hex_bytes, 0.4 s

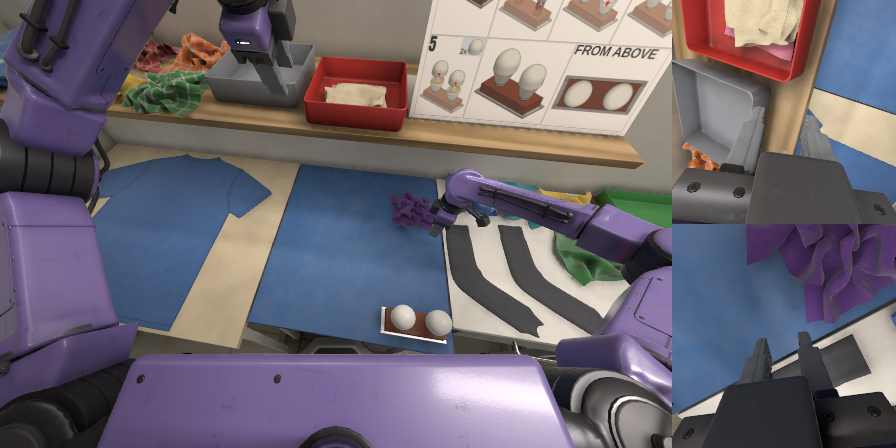R 328 629 384, 0 100 0, 52 0 86, 30. L -92 177 408, 8 88 46, -15 47 -87, 40. Base. Head 0 57. Camera 695, 0 84 54, 100 0 0

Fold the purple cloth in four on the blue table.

82399B9377E57F7800AE2602B1182A56A82983C927800800800800800
